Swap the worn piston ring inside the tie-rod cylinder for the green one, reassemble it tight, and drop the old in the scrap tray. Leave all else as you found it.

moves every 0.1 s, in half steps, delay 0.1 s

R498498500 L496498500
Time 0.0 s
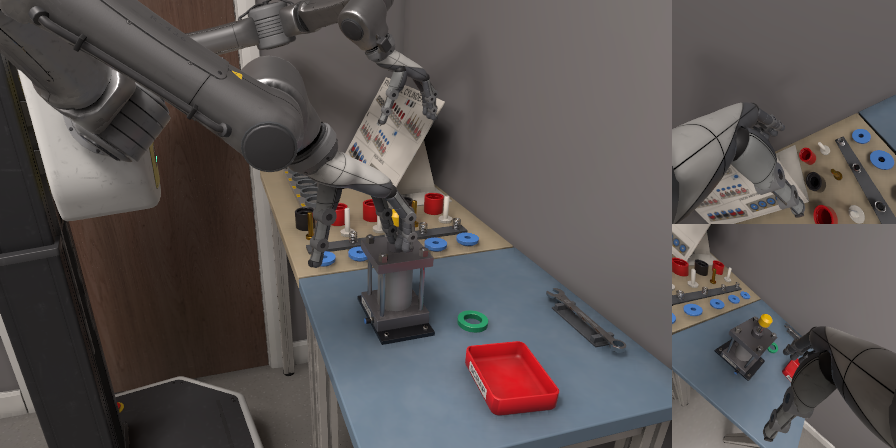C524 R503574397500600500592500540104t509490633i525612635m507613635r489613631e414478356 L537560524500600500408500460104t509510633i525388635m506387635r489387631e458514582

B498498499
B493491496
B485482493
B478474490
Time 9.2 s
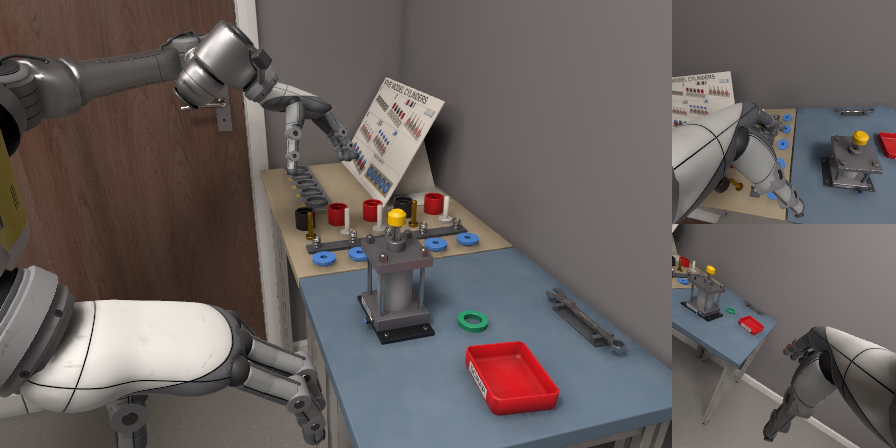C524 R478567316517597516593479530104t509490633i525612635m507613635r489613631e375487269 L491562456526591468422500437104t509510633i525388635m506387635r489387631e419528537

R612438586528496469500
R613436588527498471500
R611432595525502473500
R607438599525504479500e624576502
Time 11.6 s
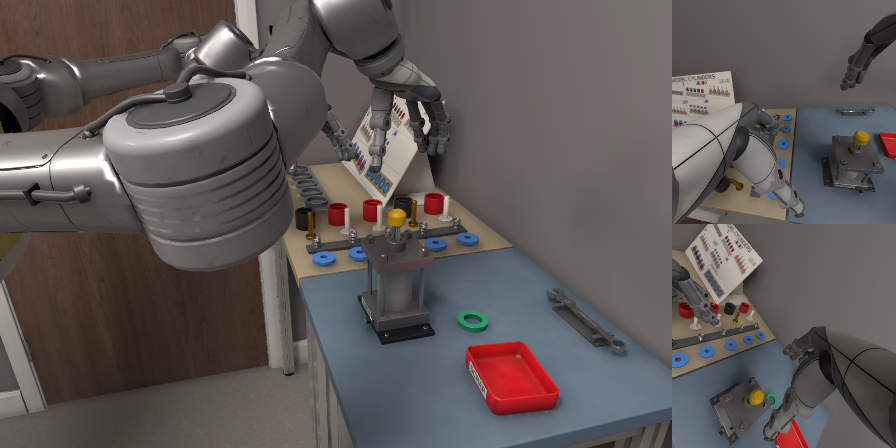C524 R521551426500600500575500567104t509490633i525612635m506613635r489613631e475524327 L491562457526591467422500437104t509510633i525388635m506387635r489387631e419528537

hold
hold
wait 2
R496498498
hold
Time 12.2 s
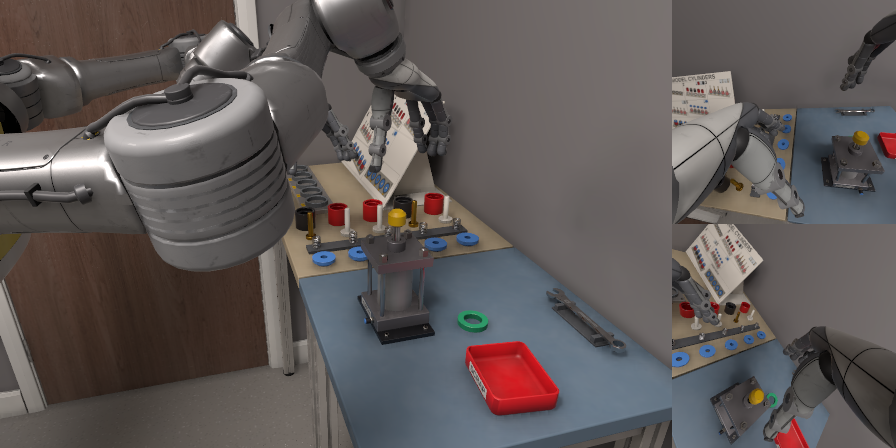C524 R521551426500600500575500567104t509490633i525612635m506613635r489613631e475524327 L491562457526591467422500437104t509510633i525388635m506387635r489387631e419528537

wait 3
Rr499483501
Rr499454491
Ri501500500r500433460
Rr501449443
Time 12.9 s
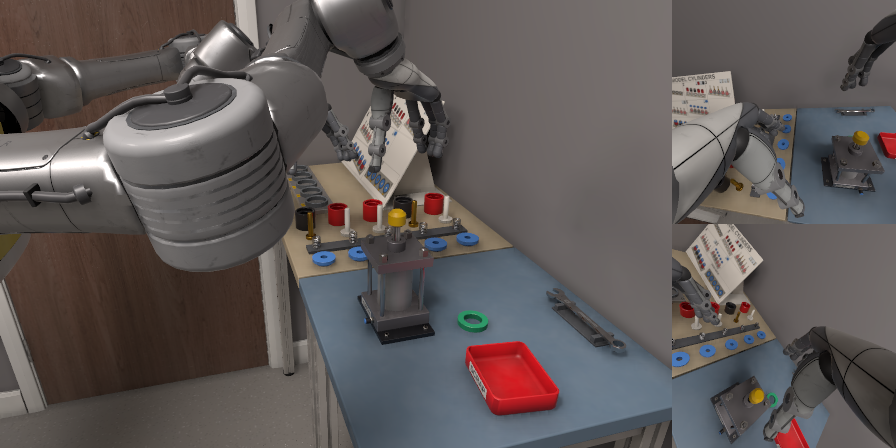C524 R521551426500600500575500567104t509490633i525612635m506613635r488594632e475524327 L491562457526591467422500437104t509510633i525388635m506387635r489387631e419528537

Rr502477451
hold
Rr500500493
Rr500500498
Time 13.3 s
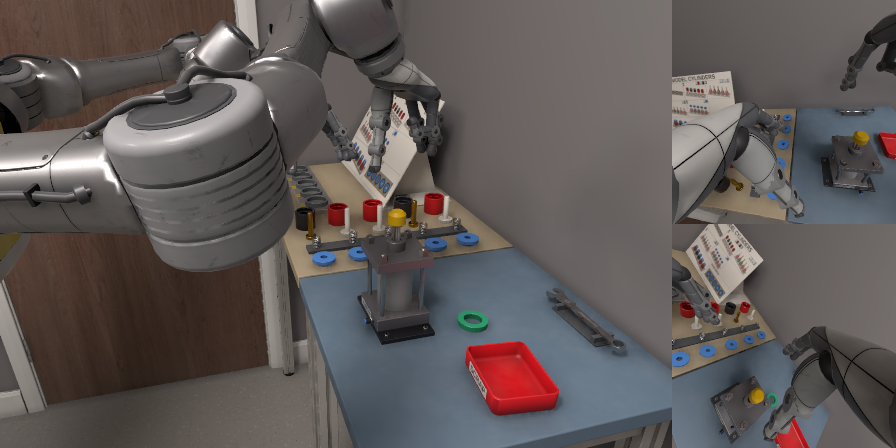C524 R521551426500600500575500567104t509490633i526612635m506613635r489543574e475524327 L491562457526591467422500437104t509510633i525388635m506387635r489387631e419528537

Li499500500m500504500
Li497500500m499525496r499517501
Li494500500m499554477r499546491
Li493500500m500557458r500567460
Lm501537453r501551443
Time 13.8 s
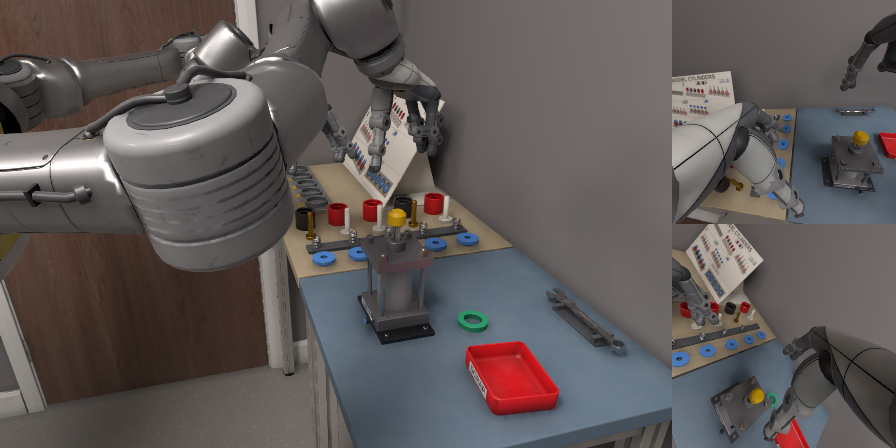C524 R521551426500600500575500567104t509490633i526612635m506613635r489543572e475524327 L491562457526591467422500437093t509510633i522388635m506415630r488406632e419528537

Lm501514470r502523451
hold
Lm500502494r500500493
Rt500503501i500498501m500499500 L498500498t500497500i499501500r500500498
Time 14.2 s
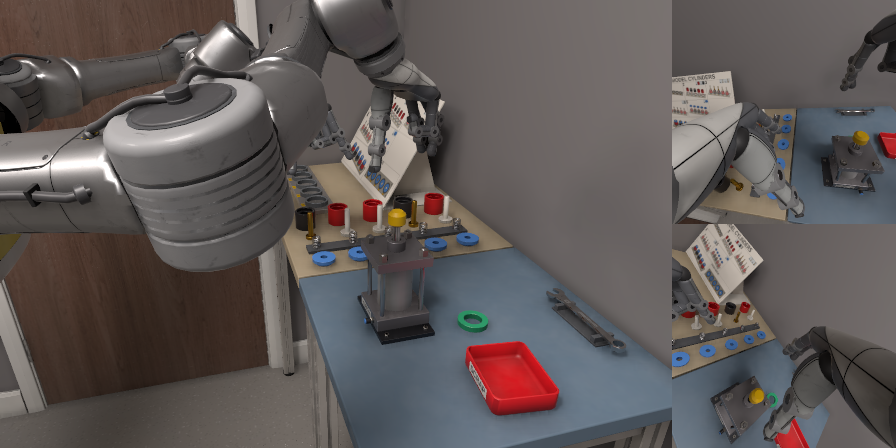C524 R521551426500600500575500567104t509490633i526612635m506613635r489543572e475524327 L491562457526591467422500437073t509510633i517389635m506452585r489457574e419528537

R498514498t501506501i500495501m500495500 L502514494t501494501i499505501
R498536498t501509501i500492501m500492500 L507532486t501491500i499507500m500500499
R498560500t502511500i500491500m500490500 L515552477t502490500i500508499
R498576500t502509499m500489500 L519568473t502489500
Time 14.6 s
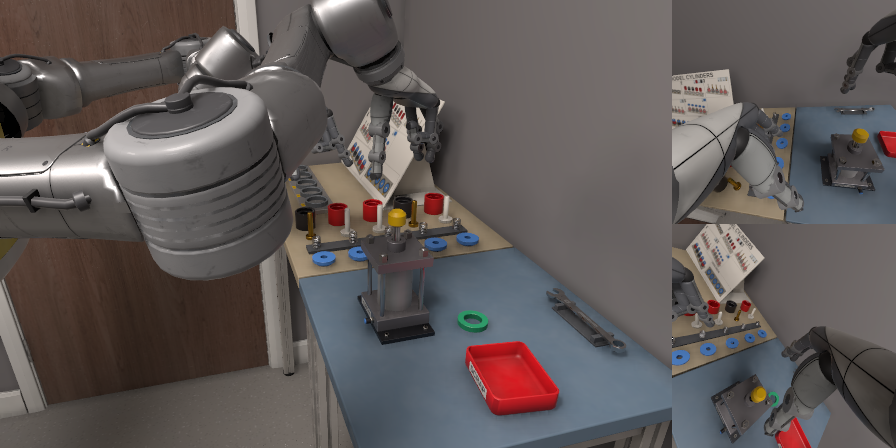C524 R520555426500600500575501567094t510496634i525604637m506608635r489543572e475526327 L492566455526591467422500437063t510504634i516396637m506453581r489457572e420530536

R498572498502500498500t501509500m500489500e502542494 L517564475500500498500t502489500i500506499e521544479
R498556498t501509500i500498498m500489500e500530494 L511546481t502489500i500507500
R496542498t502510500i500494499m500489500 L503522488t502489500i500510500
R496536500t502510500i500491500m500489500 L498506496t502489500i500511500
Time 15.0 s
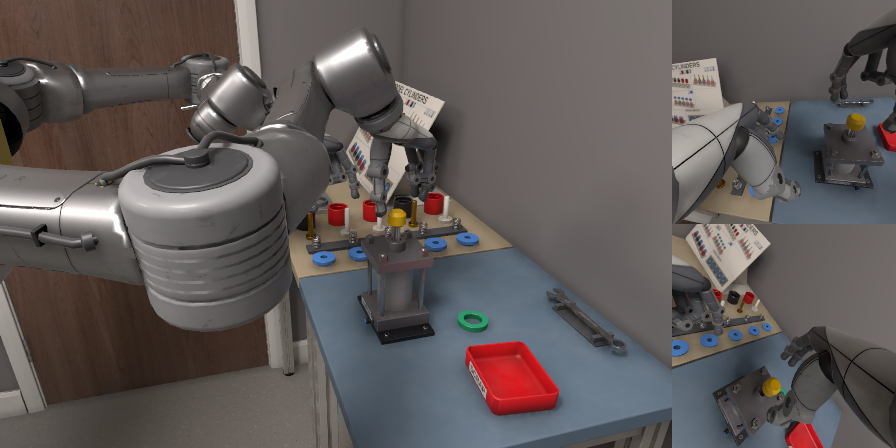C524 R521570426500600500574500567074t512507634i526600636m506595635r489543572e475534325 L496579450526591468422500437046t512491634i516404635m506453580r489457572e425539531

R498524500t502510500i500490500m500489500 L498500500t502490500i500511500
Rt500503500i500489500m500495500 Lt501491500i500511500
R498500500t500502500i500489500m500496500 Lt501493500i500511500
Rt500502500i500495500 Lt501494500i500512500
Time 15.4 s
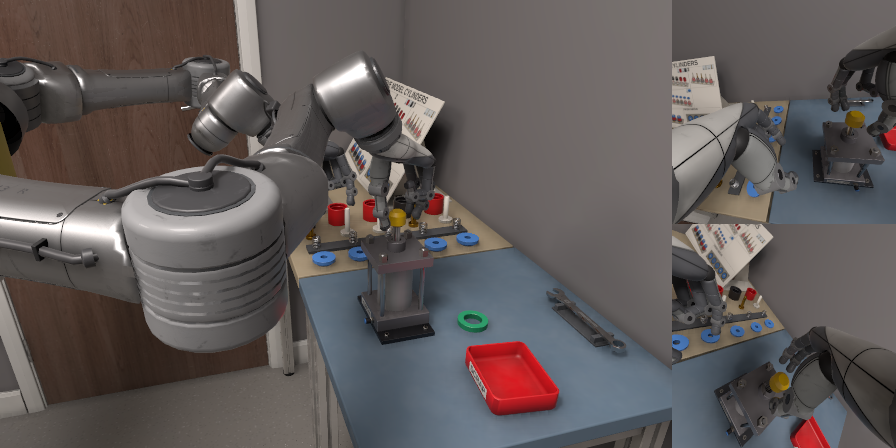C524 R521576426500600500575499567050t513519634i525588635m506582635r489543572e474537324 L496580450527591467422500437027t514479634i516418635m506453580r489457572e425540531

Rt500501500i500499500 Lt501494500i500511500
Rt501513498i500495499m500493498r500500498 Lt501492500i500504500
Rt500501500i500498500m501500500r500500499 Lt501496500i500504500
Rt500506500i500496500m500498500 L498498498
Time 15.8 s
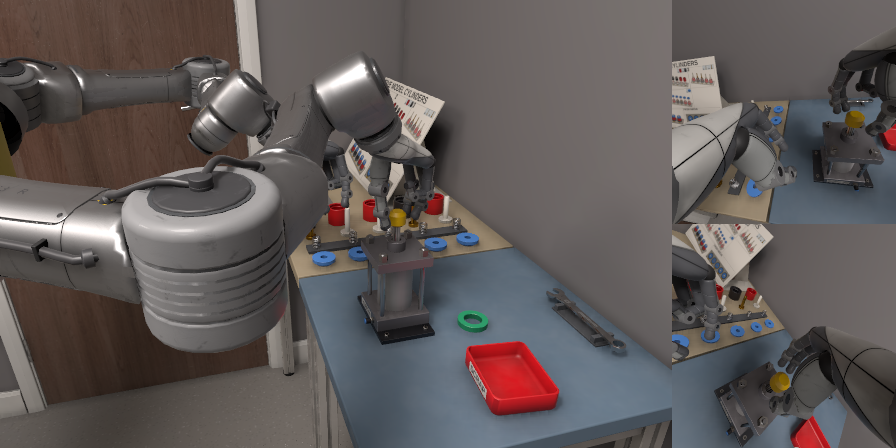C524 R521576426500600500575499567043t514521634i526582635m506579635r489543571e474538324 L496580450527591467422500437013t515471634i517430635m507453580r489457572e425540531

Rt499495501i500502501m500504501r500500501 Li500501500
Ri500501500 Lt500493499i501508498m500500499r500500499
Lt500502501i500501500m500499500r500500499
Lt500499500r500499500
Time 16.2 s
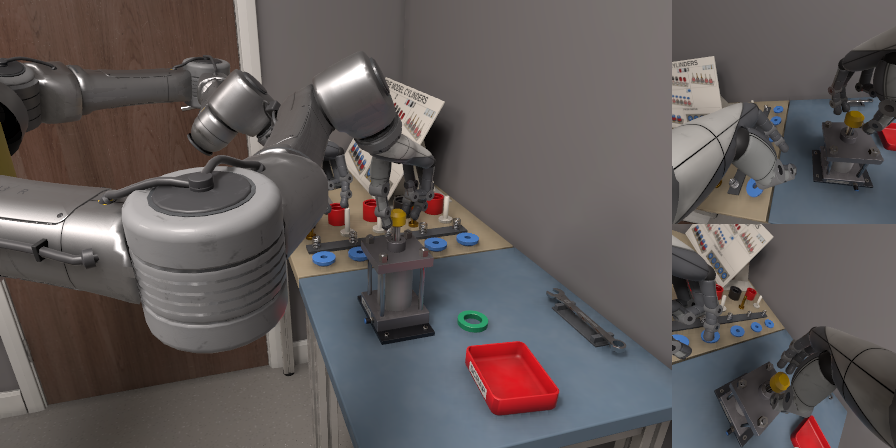C524 R521576426500600500575499567042t514522634i526580636m507580635r489543571e474538324 L496580450527591467422500437009t516468634i517432635m507453580r489457571e425540531

Rt501503500i500497500m500497500 Lt500495499i500504499m500500499r500500499
Ri500499500m500499500 Lt500500501i499499500m500501500r500500501
R496498500t501511498i500495499m500495499r500500498 Lt500497499i500503499
Rt500502500i500499500m500498500r500500501 Lt499502501i499496501m500500501r500500501
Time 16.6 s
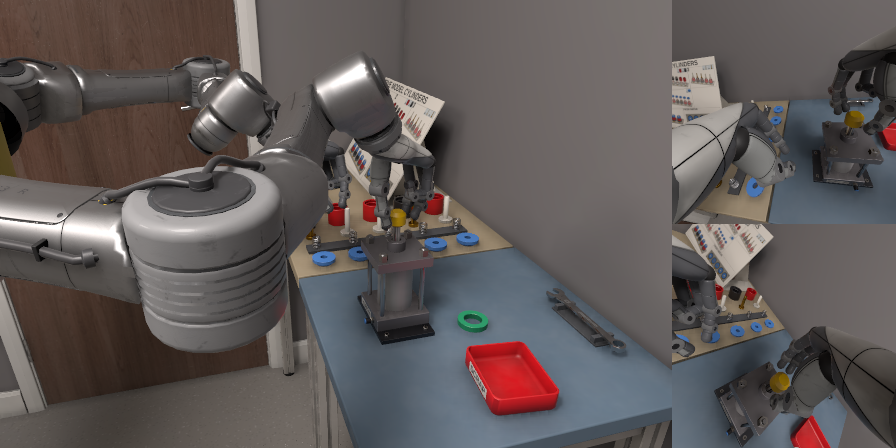C524 R521576426500600500575499567039t514523634i526579635m506579635r489543571e474538324 L496580450527591467422500437003t516464633i517436634m507453579r489456571e425540531

Rt500503500i500496500m500496500r500500501
Rt499496501i500497501m500496501r500500501
Ri500496500m500496500
Ri500495500m500495500
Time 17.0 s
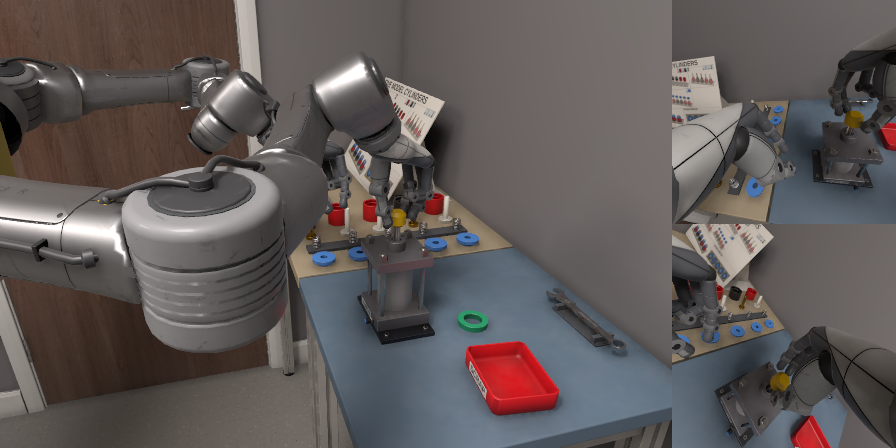C524 R520576426500600500575499567032t515527634i526575635m506575635r489543572e474538324 L496580450527591467422500437007t516466634i517433635m507453580r489456572e425540531

Ri500495500m500495500
Ri500495500m500495500
Ri500495500m500495500
Ri500495500m500495500
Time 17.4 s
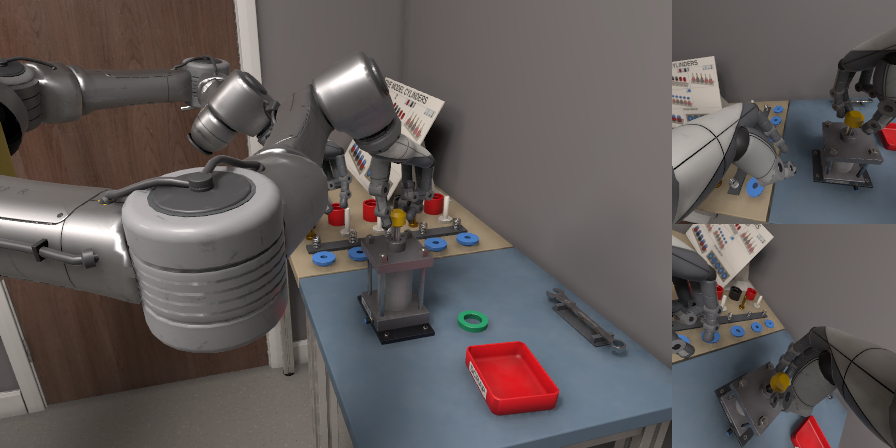C524 R520576426500600500575499567029t514524634i526569635m506569635r489543571e474538324 L496580450527591467422500437007t516466634i517433635m507453581r489456572e425540531

Ri500495500m500495500
Rt500504499i500499499m500499499
Rt501516497i499494498m500494497r500500498
Rt503526493i498489496m500489495r500500497
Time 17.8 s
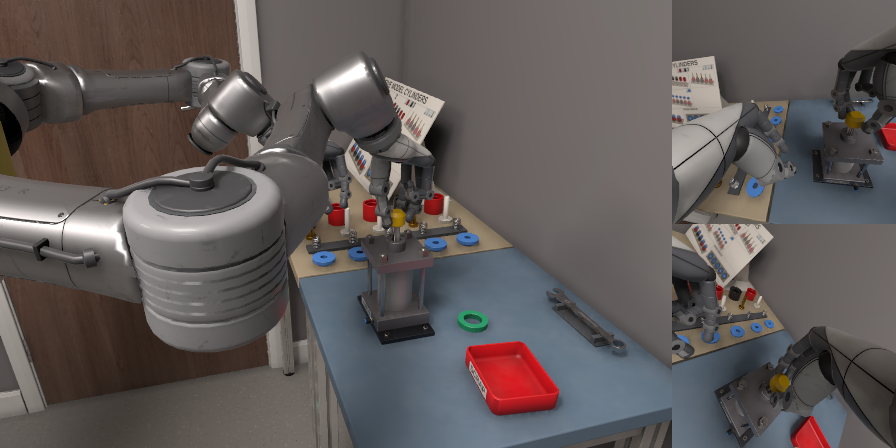C524 R521576426500600500575499567024t515526634i526566635m506566635r489543571e474538325 L496580450527591467422500437007t516466634i517433635m507453581r489456572e425540531

Rt502526492i498487495m500488494r500500497
Rt502526492i497485495m499486494r500500497
Rt502526492r500500497
Rt502526492i497485495r500500497
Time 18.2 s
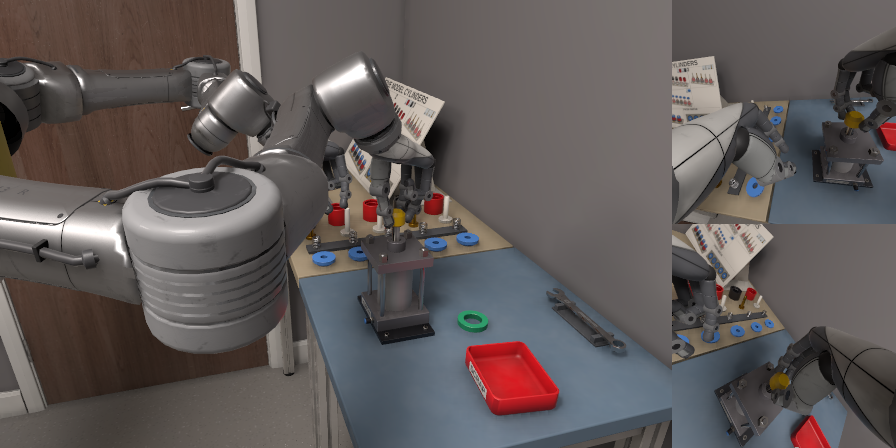C524 R521576426500600500575499567019t515529634i526565635m507564635r489543568e474538324 L496580450527591467422500437007t516466634i517433635m507453581r489456572e425540531

R498490500t502526491r500500497
R498476500t502526491r500501497
R496462500t502529490i497483494m500486494r500501497
R496456500t502530489m500486493r500501497
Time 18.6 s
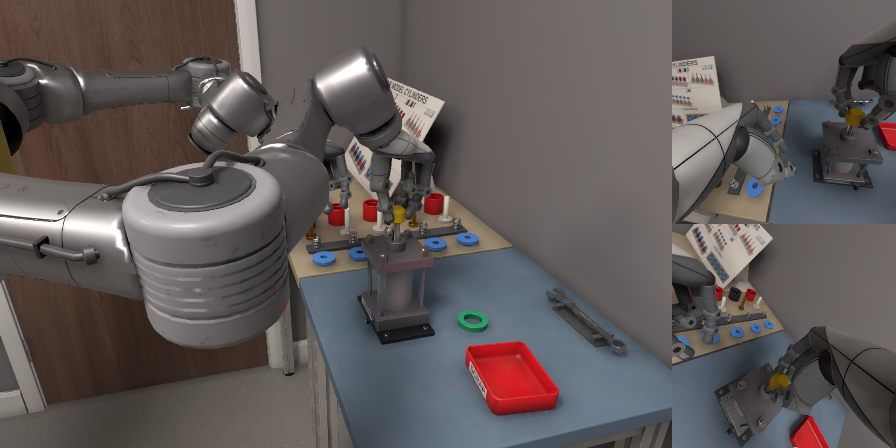C524 R521573426500600500575500567019t515529634i526565636m506564635r489544564e474537325 L496580450527591467422500437007t516466634i517433635m507453581r489456572e425540531

R498458500498500500500t502529489r500501498
R498470498t502530489r500501498
R498478500t502530489i497483493r500501499 L504500494
R498484500t502529489r500502499 L515506479
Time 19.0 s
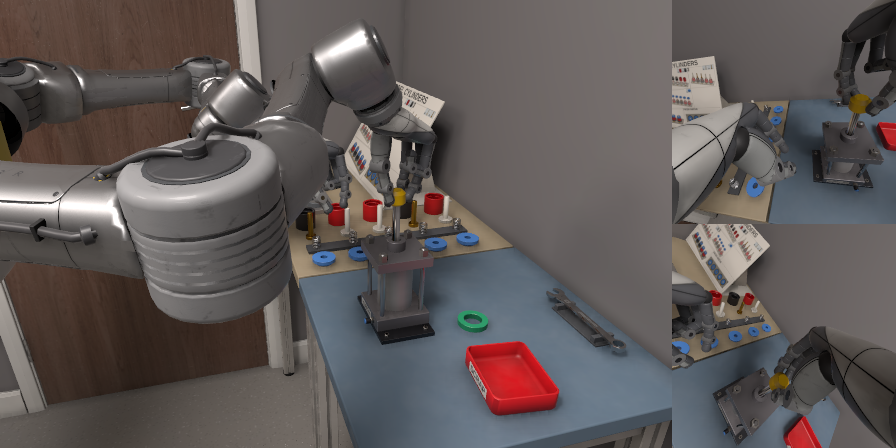C524 R520567426500600500575500567019t515529634i526565636m507564635r489545561e475532325 L496580450527591467422500437007t516466634i517433635m507453580r489456572e425540531

R496480498t502529489 L526510463
R498488498t502530489 L537516448
R500482498t502530490i496484494m499487494 L541518446
R498468498t502530490 L532520458e530512456
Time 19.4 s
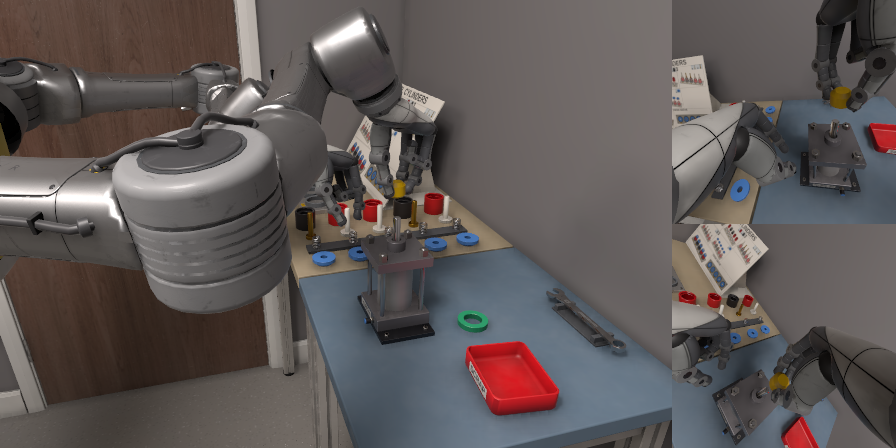C524 R521563426500600500575500567019t515529634i527564635m507564635r489547560e475531326 L503583441526591467422500437007t516466634i517433635m507453581r489456572e431542523

R497470488t502530490 L519516475
R502510464t502530489 L505506490498502498500
R507552444t502530489 L498500498
R511572435t502530489
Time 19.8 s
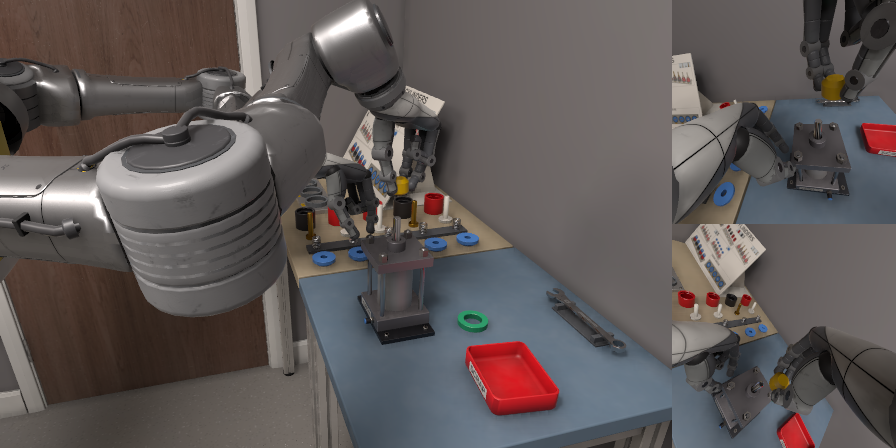C524 R521563421500600500575500567019t515529634i526565636m507564635r489547560e474529323 L507586436526591467422500438007t516466634i517433635m507453581r489456572e435544517

R509576435t502530489e479538447
R507580440t502530489e480536453
R505580446t502530489
R506584452t502530489
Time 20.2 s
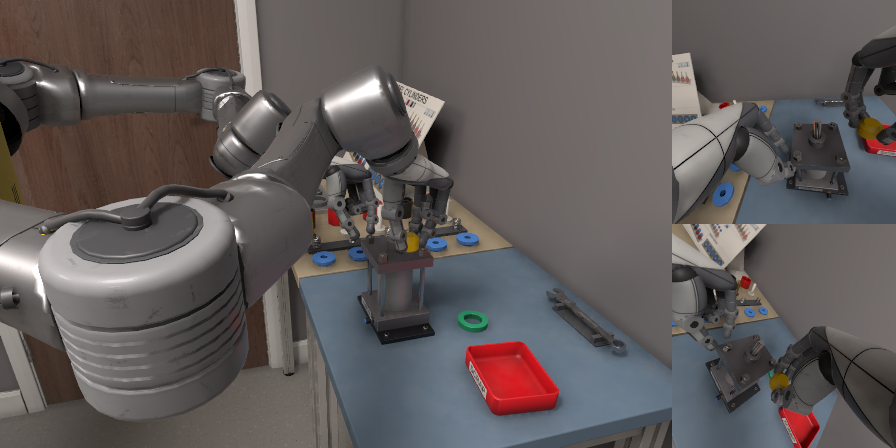C524 R524580407500600500575500567019t515529634i526565636m507564635r489547560e469537311 L507586436526590466422500438007t516466634i517433635m507453581r489456572e435544518

R506588460t502530489
R504592466t502530489
R502590470500500500500t502530489
R501582476t502530489
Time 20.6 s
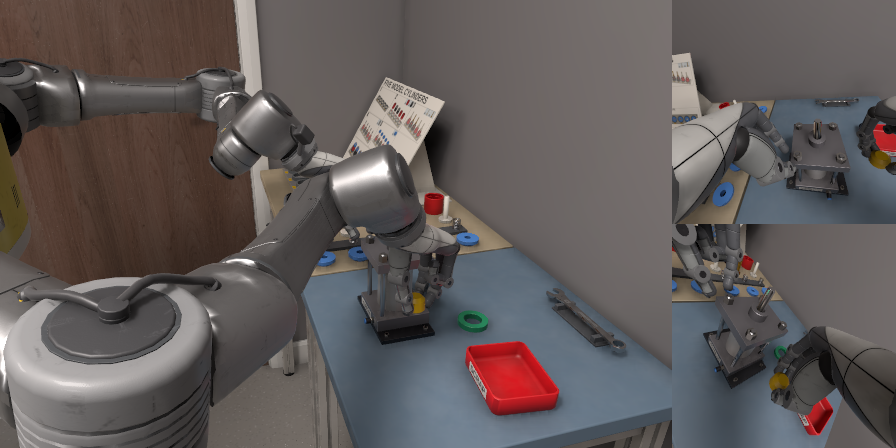C524 R525600399500600500574500567019t515529634i526565636m507564635r489547560e465548304 L507586436526590466422500438007t516466634i517433635m507453581r489456572e435544518

R499574482t502530489i496483493
R500556490t503530489
R498534496t503530489
R498514500t503530489
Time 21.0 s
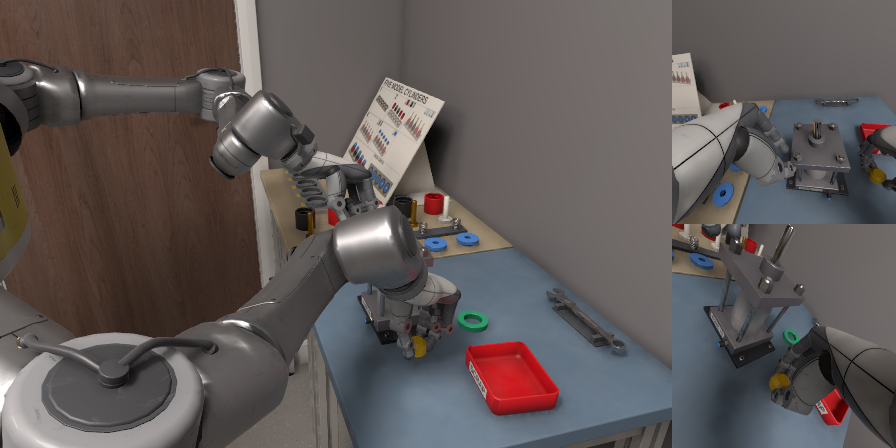C524 R526614395500600500574500567019t515529634i525565636m507564635r489547560e462557302 L507586436526590467422500438007t516466634i517433635m507453581r489456572e435544518

Rt502530489
Rt502530489
Rt502530489
Rt502530490
Rt502530490
R498498502t502530489
Rt502530489
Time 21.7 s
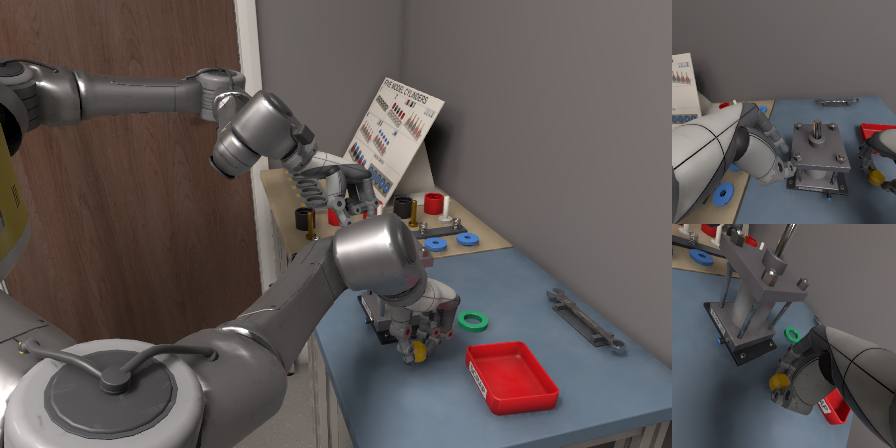C524 R526615395500600500574500567019t515529634i525565636m507564635r489547560e461558302 L507586436526590467422500438007t516466634i517433635m507453581r489456572e435544518

R498496502t502530489
Rt502530489
Rt502530489
Rt502530489
R498504502t502530489e504498506
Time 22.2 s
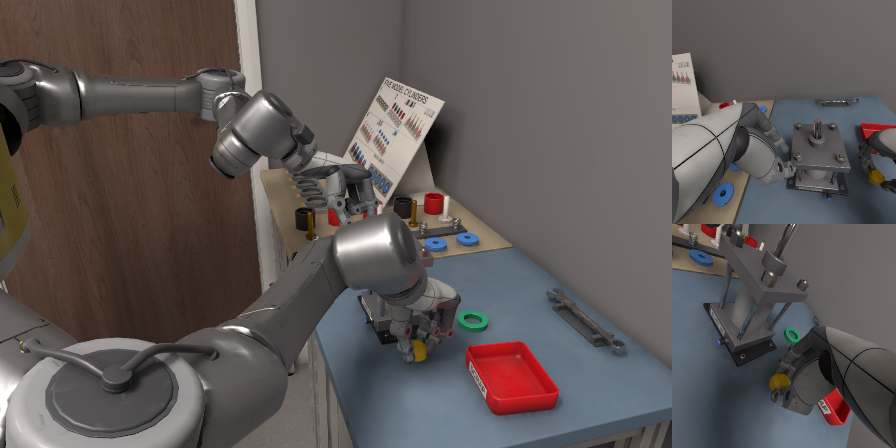C524 R526615395500600500574500567019t515529634i525565636m507564635r489547560e461558302 L507586436526590467422500438007t516466634i517433635m507453581r489456572e435544518

R498510502t502530489
R500512500t502530489
R498514500t502526492i498486495m499489495
R498510500t500511497i499494498m499495498
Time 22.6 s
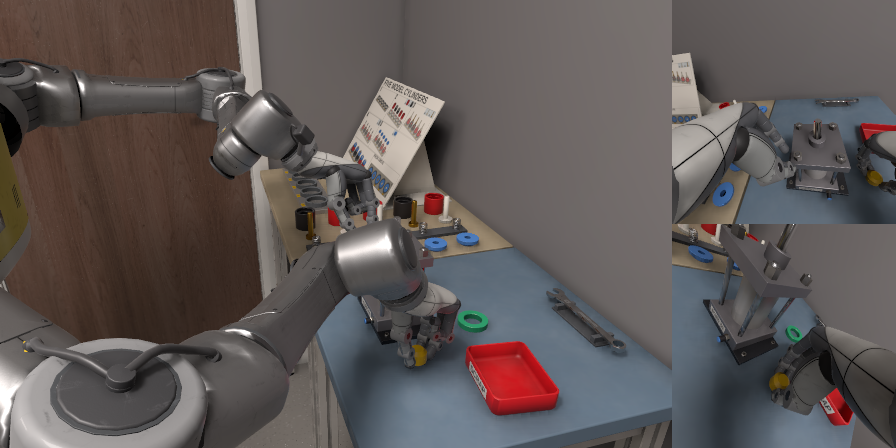C524 R526618395500600500574500567019t515529634i525565636m507564635r489547560e462558302 L507586436526590467422500438007t516466634i517433635m507453581r489456572e435545518

Rt500499500i499500500m501500500
Ri499501500m500501500
Ri500501500
Rt500501500i500501500m500501500
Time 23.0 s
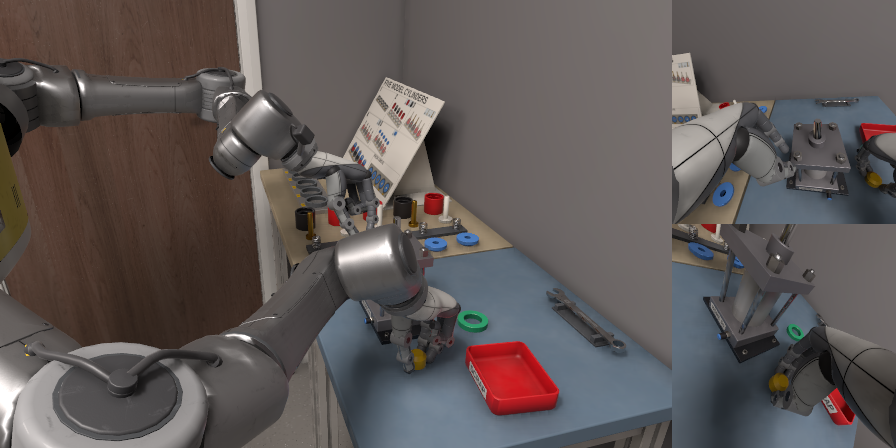C524 R526619395500600500574500567023t515526634i525566636m508565635r489547560e461559303 L507586436526590467422500438007t516466634i517433635m507453581r489456572e435544518

Rt500499500i500502500m500502500
Rt499496499i500507499m500508499r500499502
Rt499493499i500511499m500513499r500497506
Rt499496500i500508500m500509500r500497507
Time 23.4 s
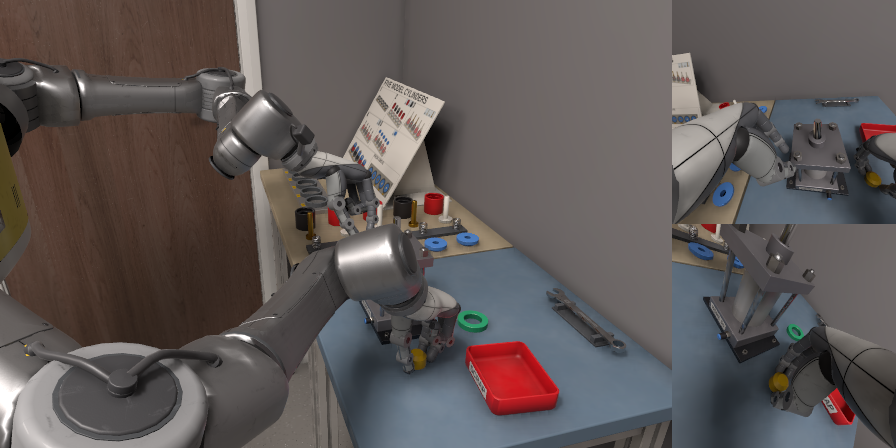C524 R526619395500600500574500567030t514524634i525570635m507570635r489546561e461559303 L507586436526590467422500438007t516466634i517433635m507453581r489456572e435544518

R498496502t500500501r500498507
R498478502t500503501r500499505
R500458502502500502500t501503500r500500504
R514442507508502508500
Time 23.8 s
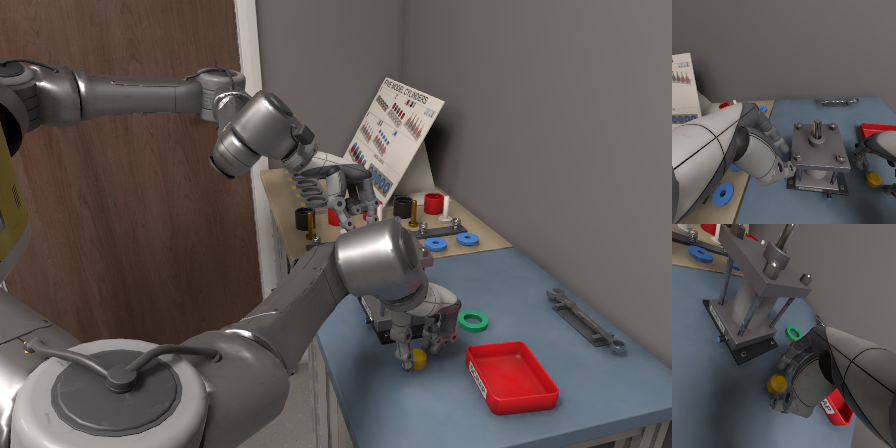C524 R526616395500600500575500567038t514523634i525577636m507577635r489543569e462558302 L507586436526590467422500438007t516466634i517433635m507453581r489456572e435545518

R533434514517502515500t500501500r500500501
R545436518523502519500
R549442522525504521500
R549444522525506523500
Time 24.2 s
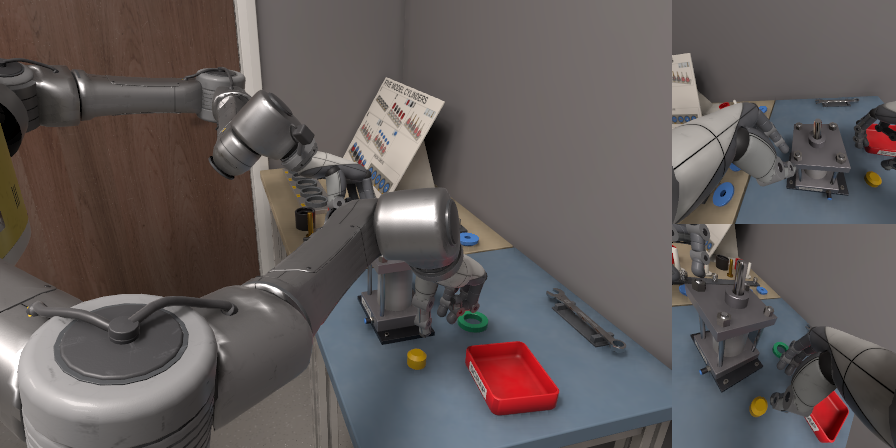C524 R534603399488598514576500566036t514524634i525577636m507577635r489544571e464552305 L507586436526590467422500438007t516466634i517433635m507453581r489456572e435544518

R547446520525504521500
R537458516523504517500
R525470513517504511500
R512482507508502506500
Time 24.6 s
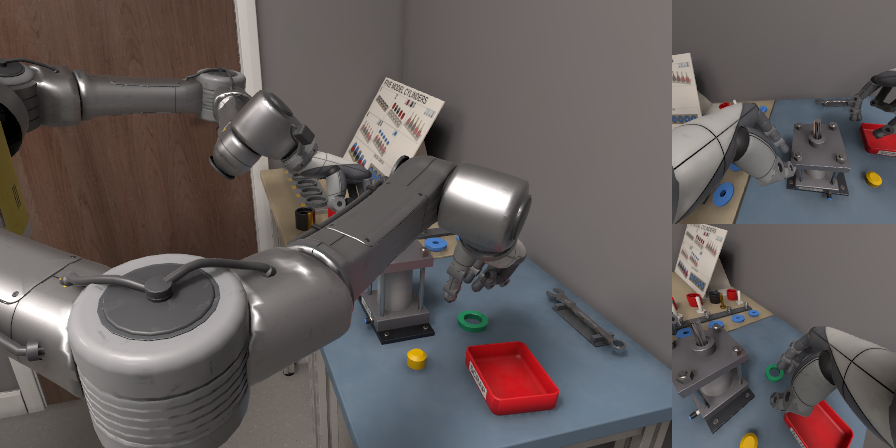C524 R543594403475592531577500563036t514524634i525577636m507577635r489543571e469549312 L507586436526590467422500438007t516466634i517433635m507453581r489456572e435544518

hold
hold
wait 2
Rt500498501i500503501m499497499
Rt498489502i498514502m498484489
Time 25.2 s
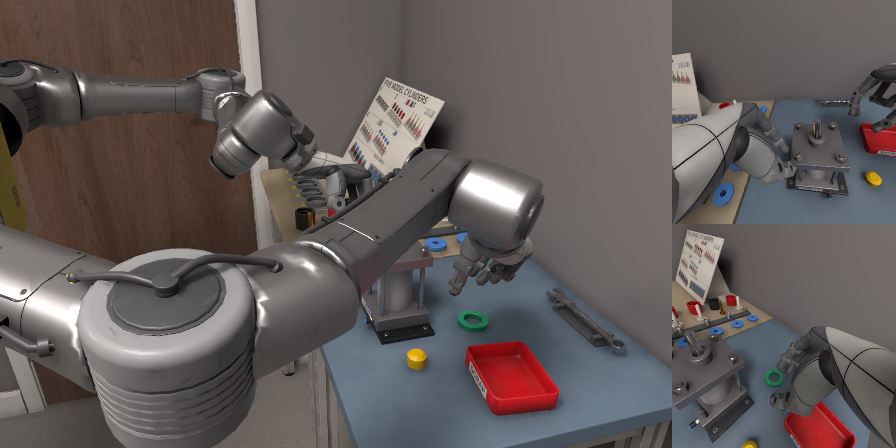C524 R544592404474591533578500563036t514524634i525577636m507577635r489543571e470549314 L507586436526590467422500438007t516466634i517433635m507453581r489456572e435544518

Rt496477501i495526501m498472468
Rt495470498i495530498m500475456
Rt496476497i493522497m501487459
Rm501499478
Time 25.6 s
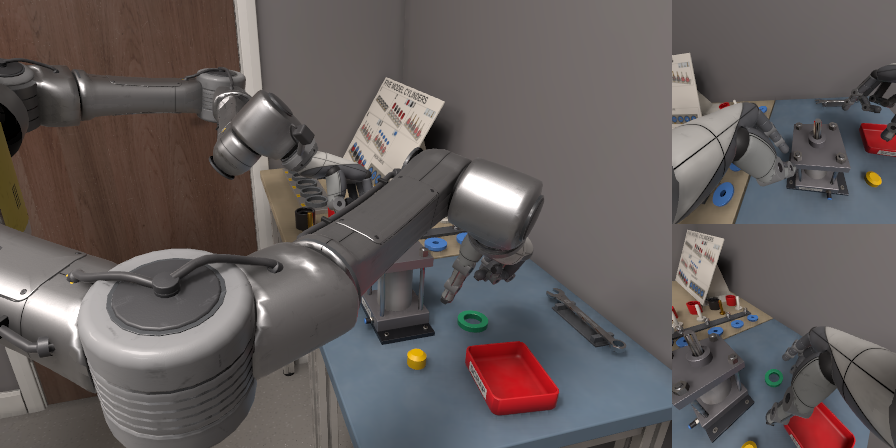C524 R544592404474591533578500563062t510499635i521606636m506548597r489543571e470549314 L507586436526590467422500438007t516466634i517433635m507453581r489456572e435544518

Rm501499490
Rm500499496
R496496502t500502500i499498500
R489488513t501506501i500495501m500500499
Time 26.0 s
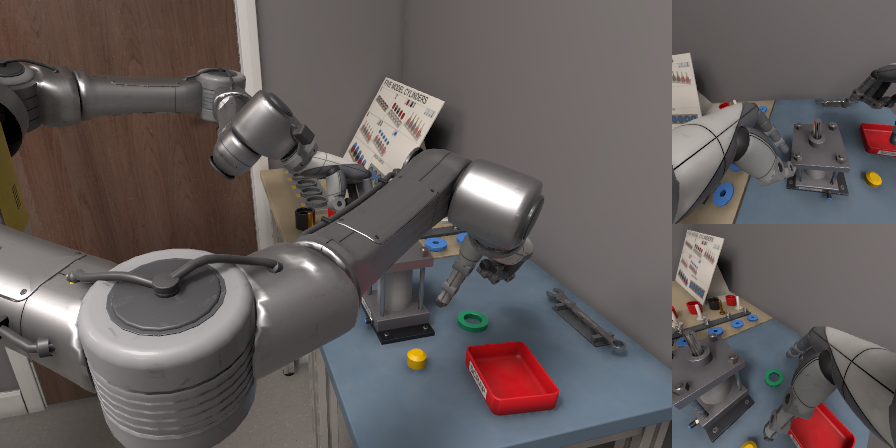C524 R544592404474591533578500563072t509490633i517611635m507547581r489543571e470549314 L507586436526590467422500438007t516466634i517433635m507453581r489456572e435544518

R477478525t502509501i500493501
R464466540t502510500i500493499e506480508
R456460548t502510500
R462474544t502510500i500498498
